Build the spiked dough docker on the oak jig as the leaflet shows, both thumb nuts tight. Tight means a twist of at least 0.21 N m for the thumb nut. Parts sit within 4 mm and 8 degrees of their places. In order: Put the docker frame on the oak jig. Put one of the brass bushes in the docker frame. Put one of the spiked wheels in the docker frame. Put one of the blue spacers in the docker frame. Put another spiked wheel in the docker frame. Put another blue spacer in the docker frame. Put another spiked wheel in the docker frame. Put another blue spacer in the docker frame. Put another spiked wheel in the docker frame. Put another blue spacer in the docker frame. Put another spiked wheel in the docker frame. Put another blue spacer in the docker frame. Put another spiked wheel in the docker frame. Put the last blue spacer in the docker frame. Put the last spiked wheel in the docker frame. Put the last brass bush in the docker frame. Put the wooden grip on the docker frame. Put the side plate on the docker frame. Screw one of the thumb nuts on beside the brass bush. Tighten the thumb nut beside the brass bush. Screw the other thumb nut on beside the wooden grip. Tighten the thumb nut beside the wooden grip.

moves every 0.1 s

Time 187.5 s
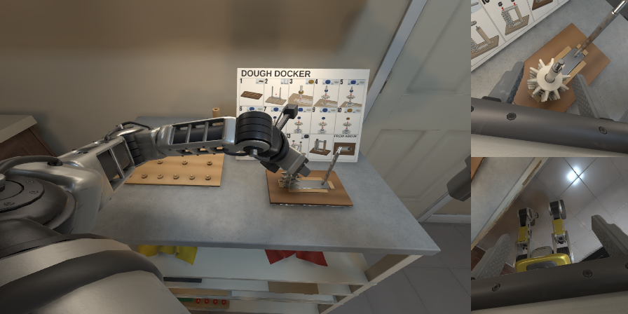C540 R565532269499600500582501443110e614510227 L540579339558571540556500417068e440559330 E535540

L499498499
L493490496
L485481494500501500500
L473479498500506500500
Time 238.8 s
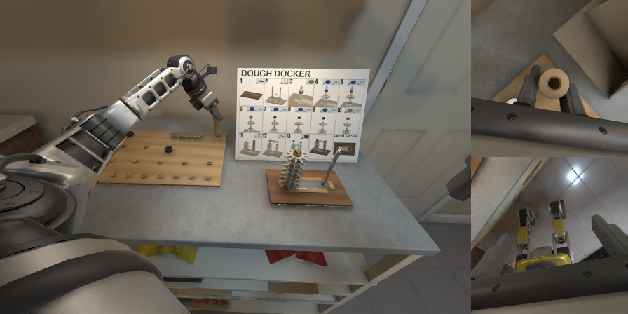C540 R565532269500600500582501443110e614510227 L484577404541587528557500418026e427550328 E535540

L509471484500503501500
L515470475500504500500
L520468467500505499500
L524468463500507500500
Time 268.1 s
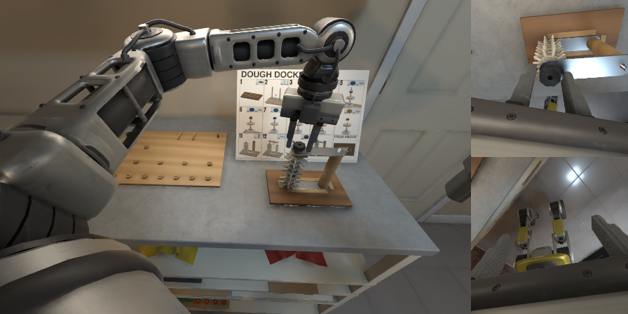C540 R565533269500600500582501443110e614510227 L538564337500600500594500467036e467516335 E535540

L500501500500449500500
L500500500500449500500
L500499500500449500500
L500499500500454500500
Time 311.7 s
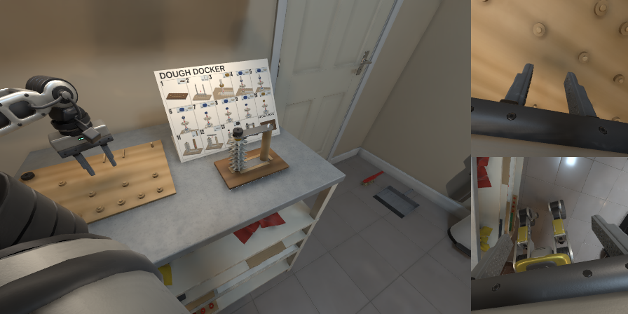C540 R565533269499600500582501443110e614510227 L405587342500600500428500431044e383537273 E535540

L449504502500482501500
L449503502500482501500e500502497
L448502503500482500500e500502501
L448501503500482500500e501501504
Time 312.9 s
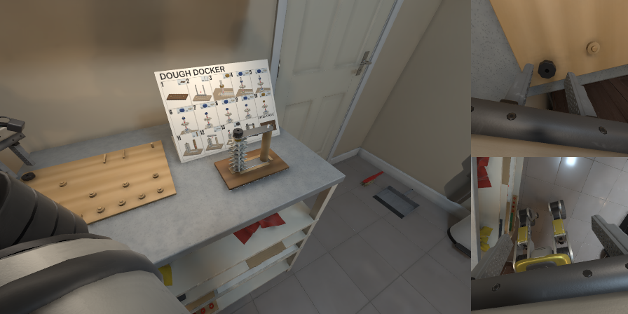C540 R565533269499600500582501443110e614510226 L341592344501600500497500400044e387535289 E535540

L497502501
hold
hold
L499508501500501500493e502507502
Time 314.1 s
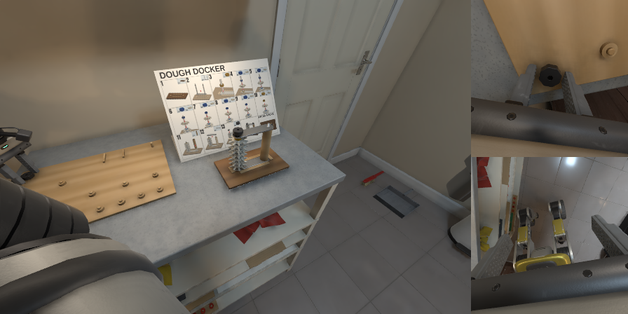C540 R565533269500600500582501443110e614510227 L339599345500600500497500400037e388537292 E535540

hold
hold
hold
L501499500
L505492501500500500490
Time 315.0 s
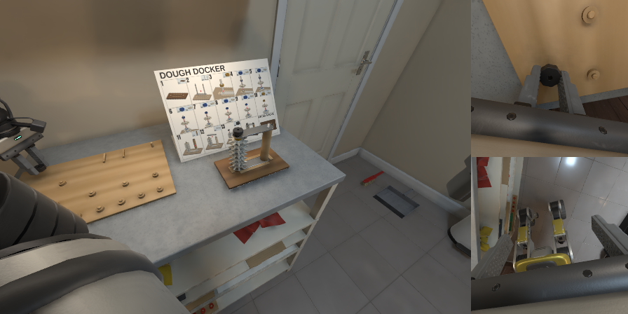C540 R565533269500600500582501443110e614510227 L353593347499600500498500400025e385536283 E535540

L554497509e497504486
L554498510e499503493
L555498510
L555497510500499499500
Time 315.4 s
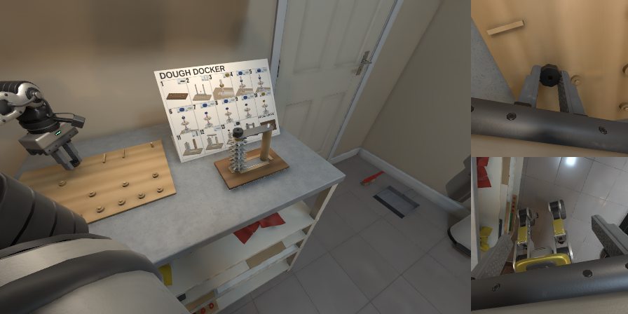C540 R565533269500600500582500443110e614510227 L378592352499600500498500400025e384537279 E535540

L555495509
L555493510
L554493510e505500517
L553492509e506501519
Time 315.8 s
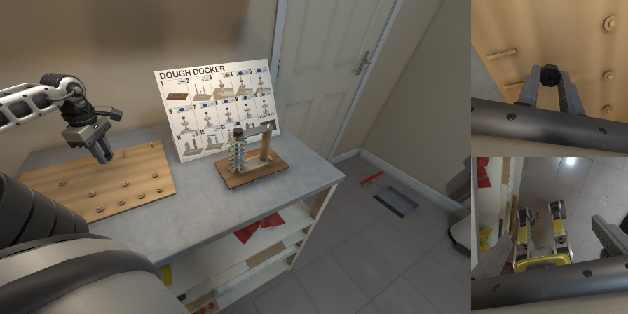C540 R565533269500600500582501443110e614510227 L402589356500600500499500400025e385536285 E535540

L553490509
L553488508
L553487508
L552486508
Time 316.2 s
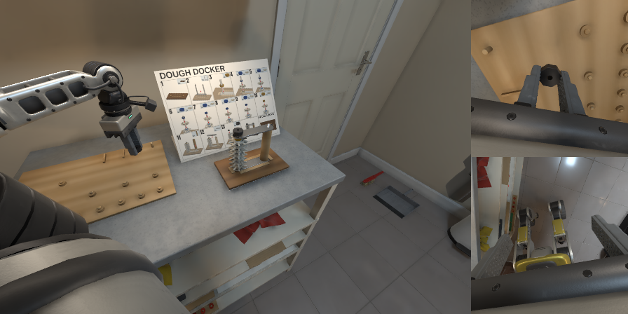C540 R565533269500600500582501443110e614510227 L425583360500600500499500400025e389534295 E535540

L551484508
L551483508500501500500
L551483508
L552483507
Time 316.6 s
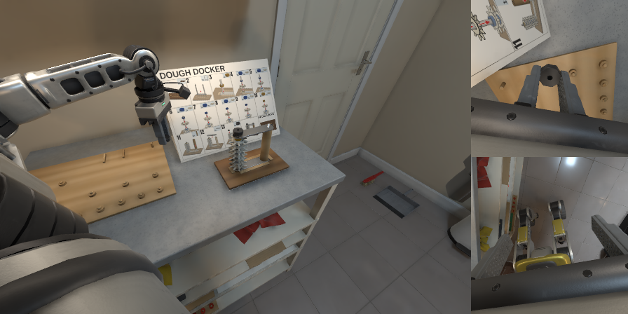C540 R565533269500600500582501443110e614510227 L448576363499600500498500400025e398530309 E535540

L552483506500501499500
L552483505e530488527
L552484504e534486527
L552485503500501500500
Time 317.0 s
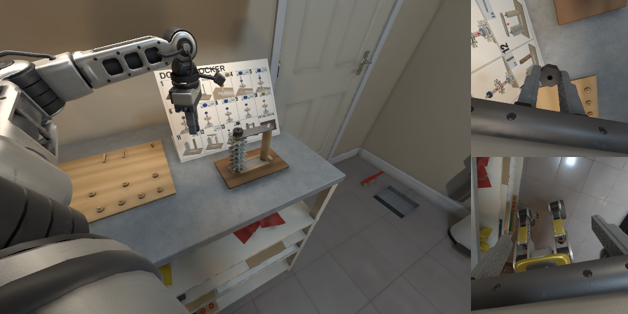C540 R565533269500600500582501443110e614510227 L472568366500600500497500400025e412525323 E535540

L552486502
L553486502500501500500
L553487501
L553488500501501499500
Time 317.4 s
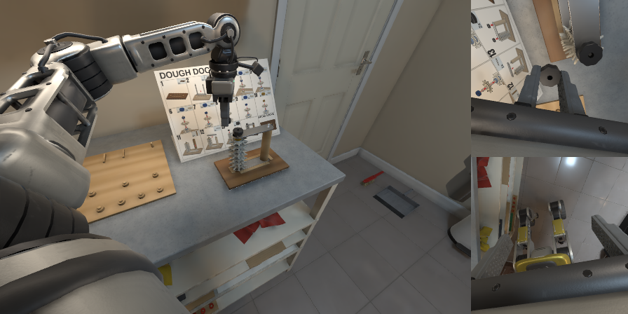C540 R565533269500600500582501443110e614510227 L495562366499600499496499400025e431520332 E535540

L552488500501502499500
L550490500
L545494500500501500500e540490503
L531501500
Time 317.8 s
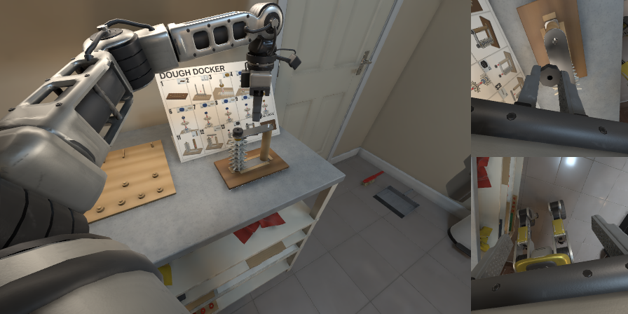C540 R565533269500600500582501443110e614510227 L516559366499600500494500400025e450516336 E535540

L518506500
L507507500
hold
hold
hold
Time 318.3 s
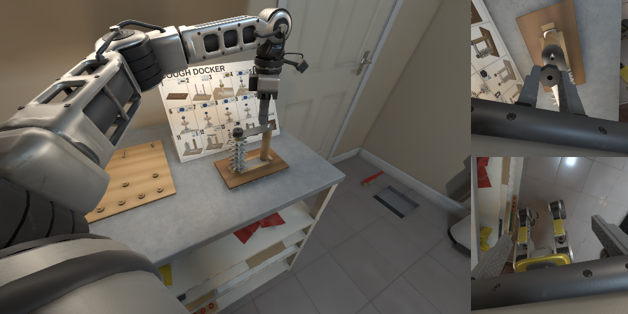C540 R565533269500600500582501443110e614510227 L519561366500600500494500400025e455517336 E535540

L507500500
L513501499
L511505499
L505507500
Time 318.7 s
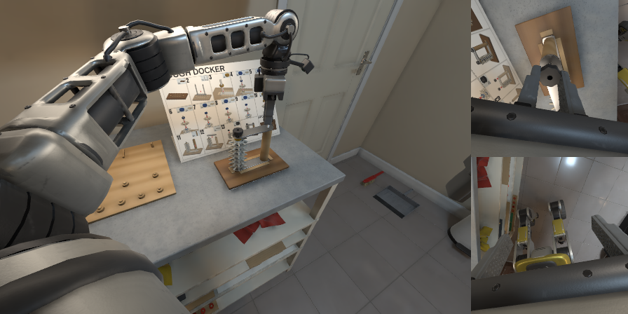C540 R565533269499600500582501443110e614510227 L523562366500600500494500400025e458517336 E535540

L501508500
L500507500
hold
L500501500
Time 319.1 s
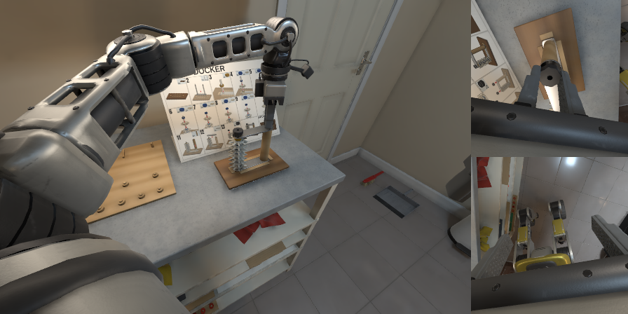C540 R565533269499600500582501443110e614510227 L524565366500600500494500400025e458518336 E535540

hold
hold
L500500500500520500500
L500500500500540500500
L500500500500547500500
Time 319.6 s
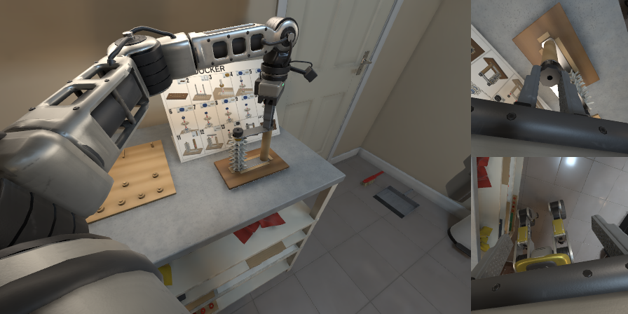C540 R565533269499600500582501443110e614510227 L524565366500600500456500410025e458519336 E535540

L500500500500547500500
L500500500500547500500
L500500500500547500500
L500501499500547500500
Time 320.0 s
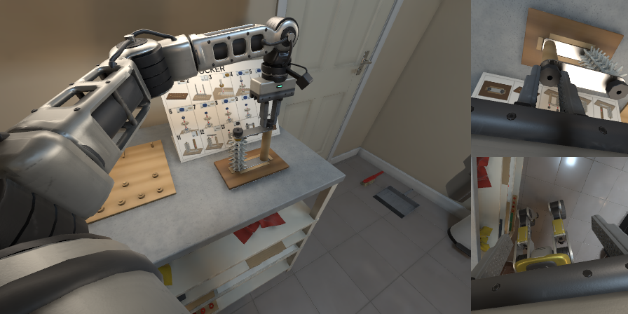C540 R565533269499600500582501443110e614510227 L524565366500600500407500462025e459520336 E535540

L500501499500547500500
L500501499500547500500
L500501499499546500500
L500501499499546500500
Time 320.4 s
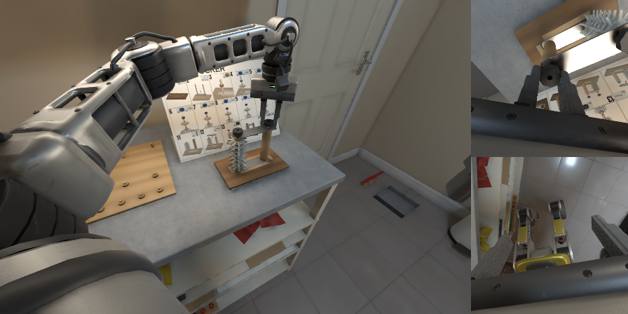C540 R565533269499600500582501443110e614510227 L524565366500600500405500532025e459520337 E535540

L499501499500544500500e499498500
L499501498500527500500
L499501499499509500500
hold
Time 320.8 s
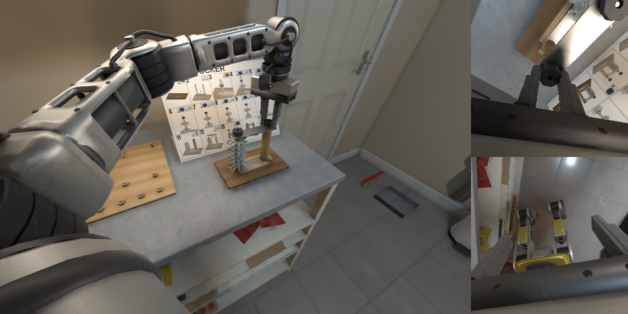C540 R565533269499600500582501443110e614510227 L524564366500600500421500562025e459520337 E535540

hold
L500500500500500500500
hold
hold
hold
L500500500500500500500
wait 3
L500500500500500500515
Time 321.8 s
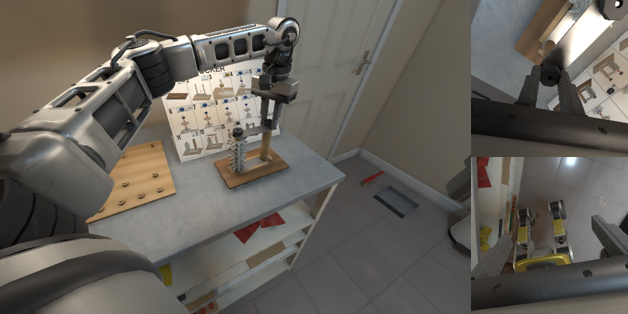C540 R565533269499600500582501443110e614510227 L524565366500600500421500562025e459520336 E535540

L500500500500500500511
hold
L499499499500486500500
L498499499500464500500
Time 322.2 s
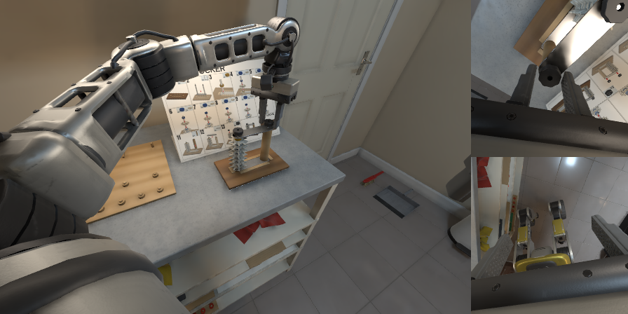C540 R565533269499600500582501443110e614510227 L524564366500600500416500555036e459520336 E535540

L499499499500452500500
L499499499500450500500
L500499499500449500500
L500499500500449500500
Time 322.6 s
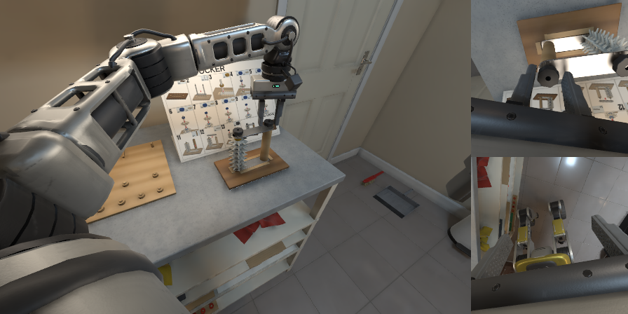C540 R565533269499600500582501443110e614510227 L524564366500600500402500482036e459519336 E535540

L500500500500449500500
L500500500500449500500
L500500500500449499500e499497500
L500500500500449499500
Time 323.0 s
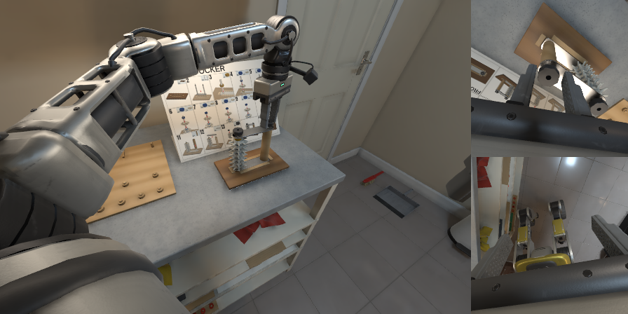C540 R565533269499600500582501443110e614510227 L524564366500600500443500418036e459519336 E535540

L500500500500449500500
L500500500500449500500
L500500500500449500500
L500500500500449500500e500495499
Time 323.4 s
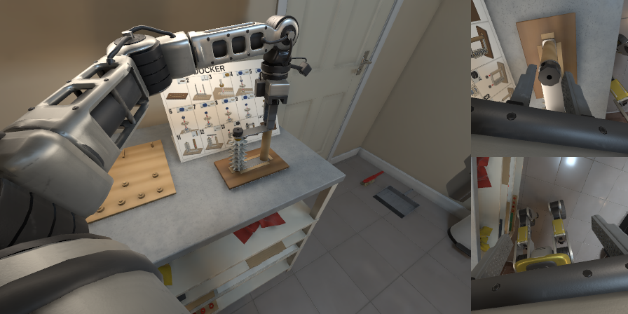C540 R565533269499600500582501443110e614510227 L524564366500600500508500400036e458518336 E535540

L500500500500449500500
L500500500500449500500
L500500500500449500500
L500500500500449500500
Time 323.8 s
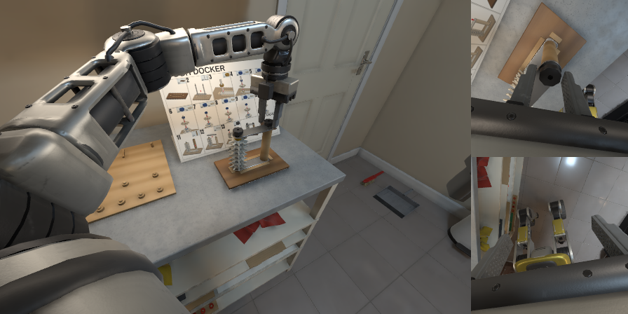C540 R565533269499600500582501443110e614510227 L524564366500600500582500443036e458517336 E535540

L500500500500450500500
L500500500500450500500
L500500500500449500500
L500500500500449500500
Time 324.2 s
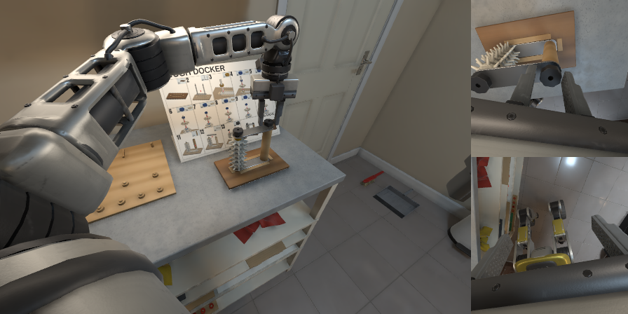C540 R565533269500600500582501443110e614510227 L524564366500600500600500508036e458516336 E535540

L500500500500449500500e500495499
L500500500500449500500
L500500500500449500500
L500500500500449500500
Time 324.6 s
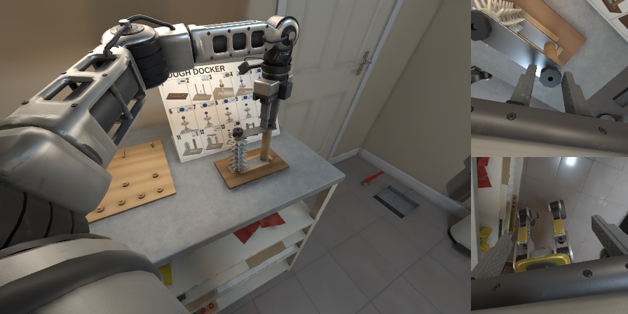C540 R565533269500600500582501443110e614510227 L524564366500600500565500576036e459515336 E535540

L500500500500449500500
L500500500500449500500
L500500500500463500500
L500500500500484500500
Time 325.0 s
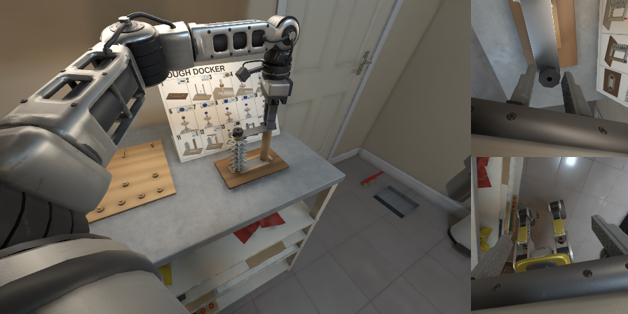C540 R565533269499600500582501443110e614510227 L524564366500600500491500600036e459514335 E535540

hold
hold
L500500500500500499481
hold
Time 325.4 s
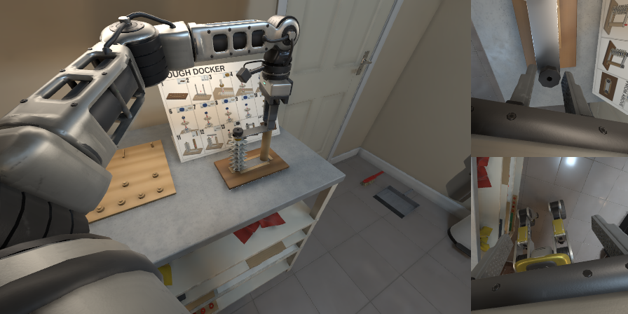C540 R565533269499600500582501443110e614510227 L524564366500600500487500599036e458514335 E535540

hold
hold
L500500500500505500500
L500500500500524500500e501499500
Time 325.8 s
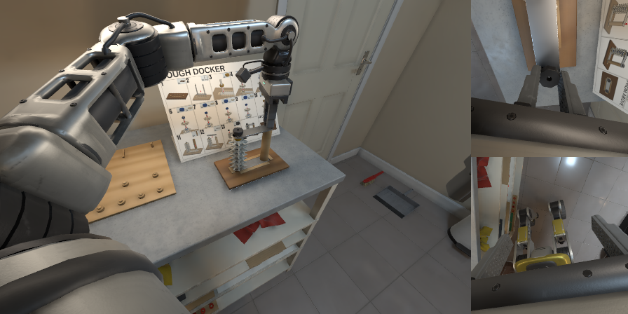C540 R565533269499600500582501443110e614510227 L524564366500600500490500600025e458514335 E535540

L500500500500543501500
L500500499500550501500
L500500499500551500500
L500500500500551500500
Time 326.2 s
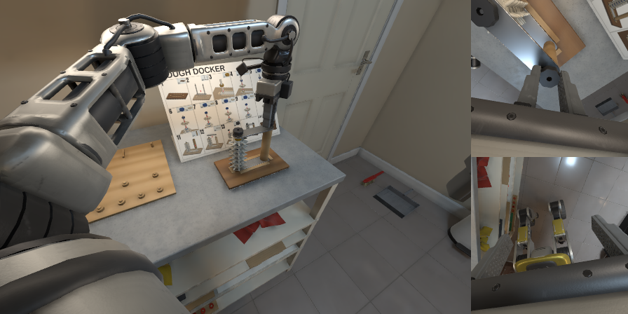C540 R565533269499600500582501443110e614510227 L524564366500600501558499582025e458515335 E535540

L499500500499551501500
L499500499500551501500
L499500499500551500500
L499501499500551500500e501500501
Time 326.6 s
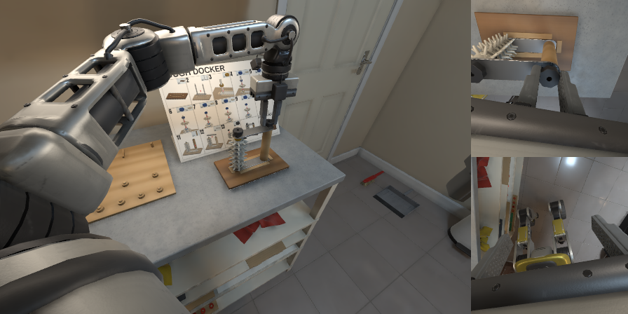C540 R565533269499600500582501443110e614510227 L524564366500600501599499517025e458516336 E535540

L499501499500551501500
L499501499500551501500
L499501500499551501500
L498501500499551501500
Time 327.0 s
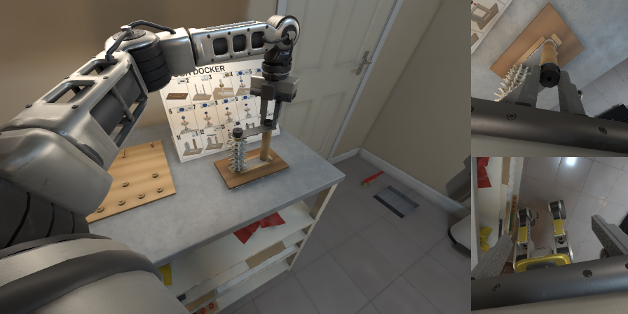C540 R565533269499600500582501443110e614510227 L524564366500600500582500442025e459517336 E535540

L498501499500551500500
L498501499500551500500
L499501500500551501500
L499502500500551501500
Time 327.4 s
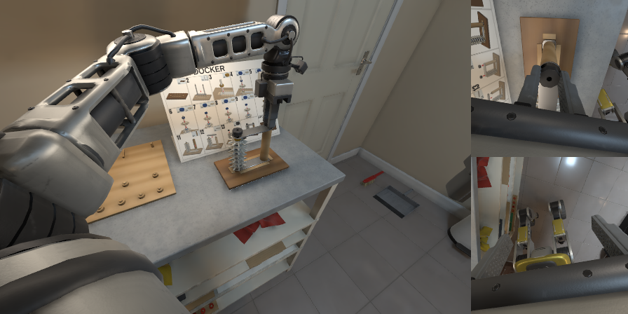C540 R565533269499600500582501443110e614510227 L524564366500600500517500401025e459518336 E535540

L498501500500551501500
L498501500500551500500e499499500
L498501500500551500500
L499501500500551500500
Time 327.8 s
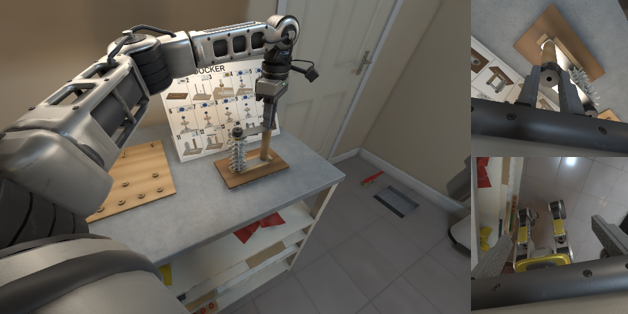C540 R565533269499600500582501443110e614510227 L524564366500600500442500418025e459518336 E535540

L499501500500551500500
L499501500500551500500
L499501500500551500500
L499501500500551500500
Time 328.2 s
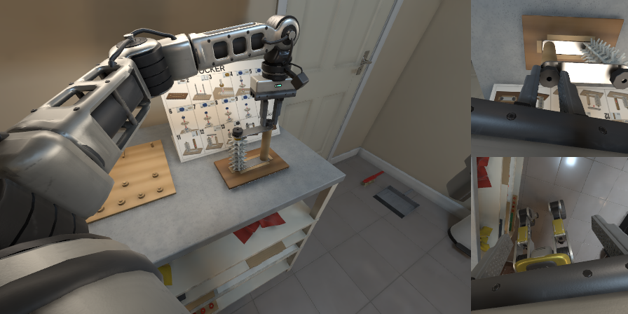C540 R565533269499600500582501443110e614510227 L524564366500600500401500483025e459519336 E535540

L499501500500551500500
L499501500500551500500
L499500500500546500500
L500500500500527500500
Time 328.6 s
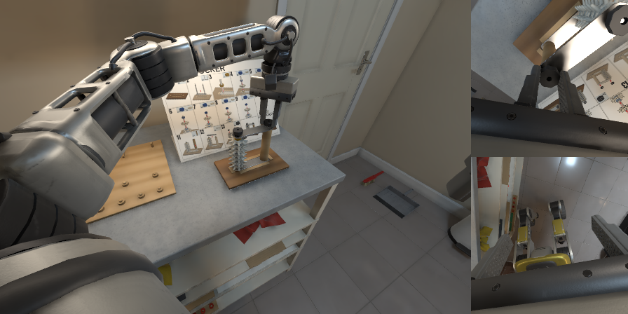C540 R565533269499600500582501443110e614510227 L524564366500600500413500549025e459520337 E535540

hold
L500500500500501500500
hold
L500500500500500500514
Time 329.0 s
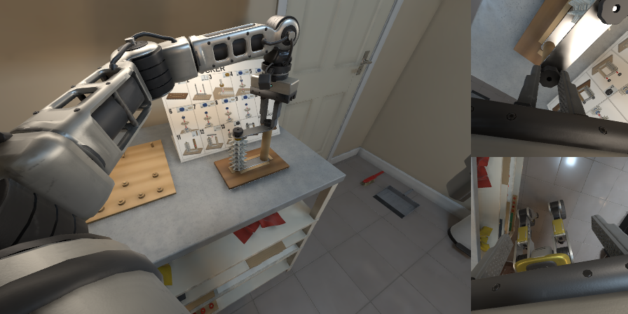C540 R565533269499600500582501443110e614510227 L524564366500600500421500561025e459521337 E535540

L500500500500500500511
hold
hold
L500500500500495500500
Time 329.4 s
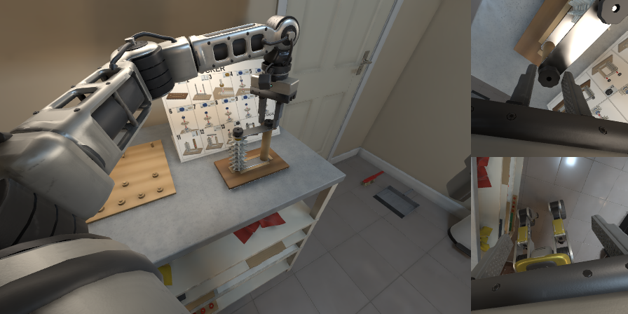C540 R565533269499600500582501443110e614510227 L524564366500600500420500561036e459521337 E535540

L500500500500476500500e498496499
L500500500500458500500
L500500500500450500500
L500500500500449500500
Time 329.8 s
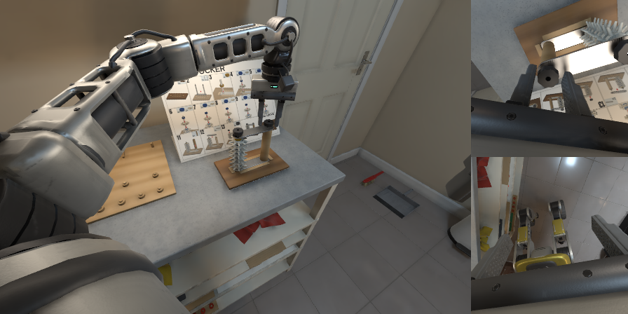C540 R565533269500600500582501443110e614510227 L524564366500600500400500502036e459520337 E535540

L500500500500449499500
L500500500500449499500
L500500500500449500500
L500500500500449500500
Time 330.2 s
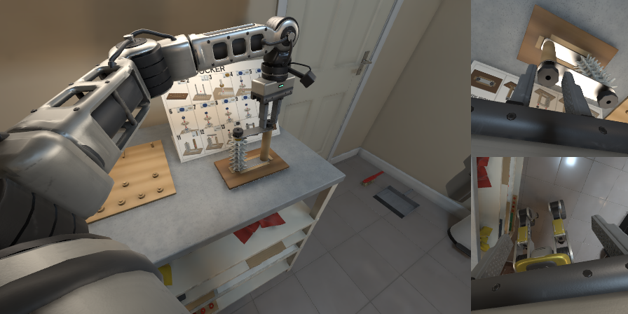C540 R565533269499600500582501443110e614510227 L524564366500600500428500431036e459520336 E535540

L500500500500449500500e499495499
L500500500500449500500
L500500500500449500500
L500500500500449500500
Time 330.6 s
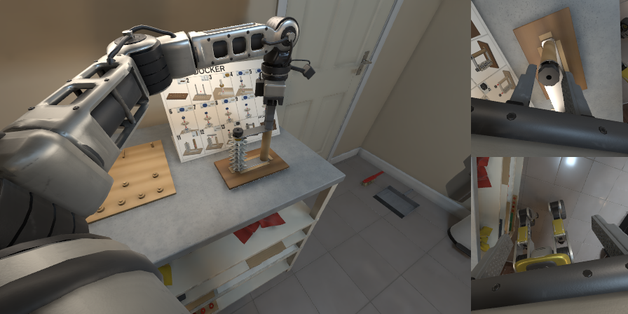C540 R565533269499600500582501443110e614510227 L524564366500600500498500400036e459518336 E535540

L500500500500449500500
L500500500500449500500
L500500500500449500500
L500500500500449500500
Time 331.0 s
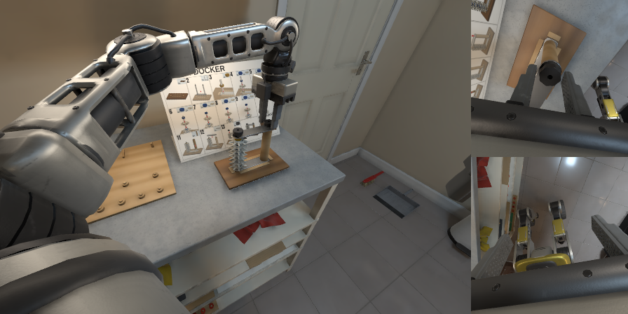C540 R565533269499600500582501443110e614510227 L524564366500600500570500428036e459518336 E535540

L500500500500449500500
L500500500500450500500e500494499
L500500500500450500500
L500499500500449500500
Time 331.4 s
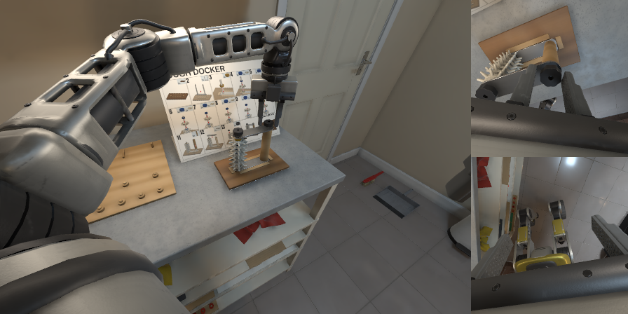C540 R565533269500600500582501443110e614510227 L524564366500600500600500498036e458516336 E535540

L500500500500449500500
L500500500500449500500
L500500500500449500500
L500500500500454500500
